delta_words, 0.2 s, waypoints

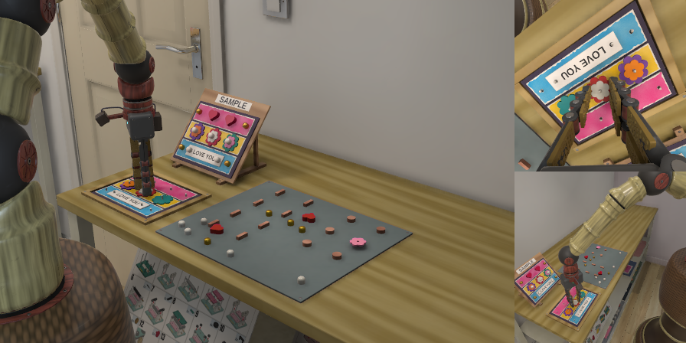R -275 690 1575, 0 100 0, -27 -1 96, 28. Base. Camera 716, -1 39 92, 100 3 0

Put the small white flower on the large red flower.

R right 0 tipaway 0 open 3 B500500500
